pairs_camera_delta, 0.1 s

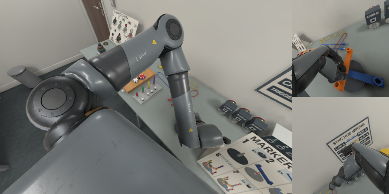R 489 -23 177, -17 -49 85, 98 -4 17, 96, tips 17 -13 122, 29 106 123, 6 107 125, -18 107 121. L 250 153 555, 1 53 85, -16 84 -53, 28, tips 17 -21 124, 25 -66 124, 6 -65 125, -13 -40 66. Base. Head 37 57. Camera 637, 0 -54 -84

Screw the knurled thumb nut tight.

R: position x=+0 y=+0 z=+0 | L: position x=+0 y=+1 z=+0 rotation rx=+0.0 ry=+3.4 rz=+5.3 grip=-1 thumb thumb_x=+0 thumb_y=+0 thumb_z=+0 index index_x=+0 index_y=+4 index_z=+0 middle middle_x=+0 middle_y=-1 middle_z=-1 ring ring_x=+0 ring_y=+0 ring_z=+0
